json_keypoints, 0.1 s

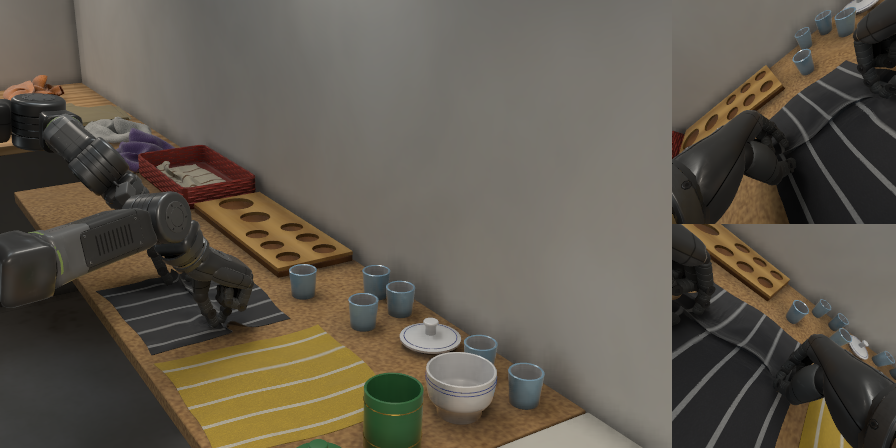R 338 -452 14, 2 11 -99, 98 -20 0, 0, tips 16 36 124, 18 49 124, 7 45 63, -10 43 56, -22 42 51. L 384 -284 16, -4 -10 -99, -93 37 0, 8, tips 16 -31 124, 17 -65 125, 6 -44 70, -10 -40 63, -22 -40 56. Base. Camera -380 -1375 602, 68 65 -35, 69 -72 0
{"right": {"points": [335.1, -464.9, 133.5, 328.0, -449.9, 14.2, 347.6, -453.8, 14.2], "thumb": [16.1, 36.4, 124.0], "index": [17.5, 48.5, 123.6], "middle": [6.8, 45.0, 62.6], "ring": [-10.1, 42.8, 55.8], "little": [-21.9, 41.6, 51.1]}, "left": {"points": [389.2, -272.2, 135.9, 371.3, -278.4, 16.5, 397.6, -289.0, 16.5], "thumb": [15.6, -30.8, 123.9], "index": [17.3, -64.7, 125.0], "middle": [6.4, -43.6, 70.2], "ring": [-10.1, -40.0, 63.2], "little": [-21.6, -40.1, 55.7]}, "base": [0.0, 0.0, 0.000]}

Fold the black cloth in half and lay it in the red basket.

{"right": {"points": [334.4, -466.3, 129.6, 326.9, -451.5, 10.4, 346.5, -455.5, 10.3], "thumb": [18.1, 64.1, 111.8], "index": [21.6, 26.6, 111.5], "middle": [6.8, 44.7, 63.2], "ring": [-10.6, 42.4, 56.3], "little": [-21.4, 41.3, 51.6]}, "left": {"points": [384.8, -271.9, 136.3, 363.8, -276.6, 16.9, 396.9, -289.8, 16.9], "thumb": [15.1, -24.8, 124.5], "index": [14.8, -68.7, 125.4], "middle": [6.4, -43.3, 74.1], "ring": [-10.1, -40.1, 66.0], "little": [-21.4, -39.9, 57.4]}}
